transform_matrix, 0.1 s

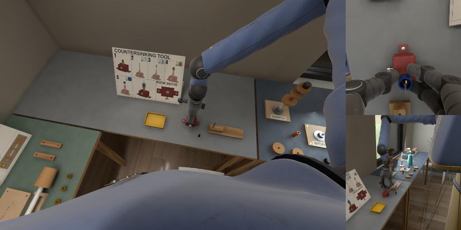R 528 -146 87, 0 0 -100, 92 -38 0, 11, tips 0 -18 176, 15 15 177, -15 15 178. Camera 121 -10 915, 46 -3 -89, -7 -100 0
matrix: 0.381 0.925 0.003 0.528 0.925 -0.381 0.000 -0.146 0.001 0.003 -1.000 0.087; gripper: 0.011; thumb: 0.000 -0.018 0.176; index: 0.015 0.015 0.177; middle: -0.015 0.015 0.178

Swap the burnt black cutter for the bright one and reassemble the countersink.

matrix: 0.659 0.752 0.002 0.529 0.752 -0.659 0.000 -0.145 0.001 0.001 -1.000 0.087; gripper: 0.000; thumb: 0.000 -0.013 0.175; index: 0.015 0.012 0.176; middle: -0.015 0.009 0.176
